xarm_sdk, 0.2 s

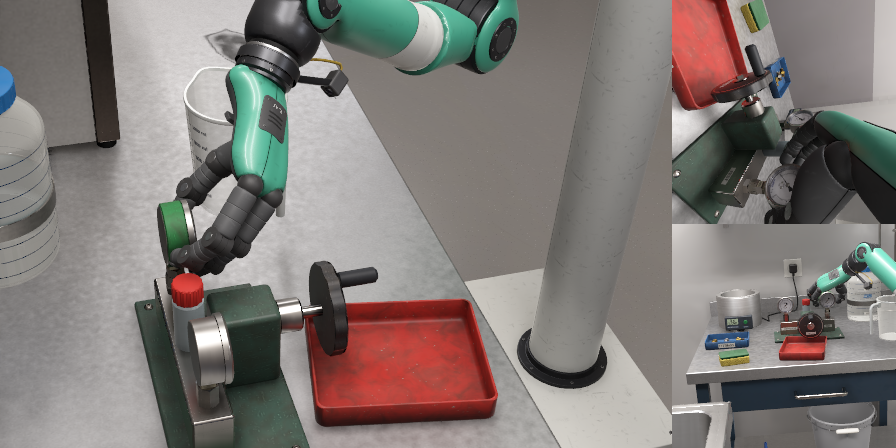R 573 350 132, 68 0 -73, 1 100 0, 63, tips 22 16 153, 30 99 155, 6 100 154. Camera 714 1221 833, -25 -75 -62, -96 29 4
arm.set_servo_cartesian([573.4, 350.1, 132.2, 179.8, 43.0, 179.5])
arm.set_gripper_position(448)
arm.move_thumb(21.5, 16.1, 153.2)
arm.move_index(29.7, 98.9, 154.7)
arm.move_middle(6.1, 99.5, 154.3)

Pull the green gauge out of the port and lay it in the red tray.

arm.set_servo_cartesian([573.3, 350.1, 132.5, 179.8, 43.0, 179.5])
arm.set_gripper_position(395)
arm.move_thumb(21.5, 19.9, 153.2)
arm.move_index(29.7, 94.0, 154.7)
arm.move_middle(6.1, 98.6, 154.5)
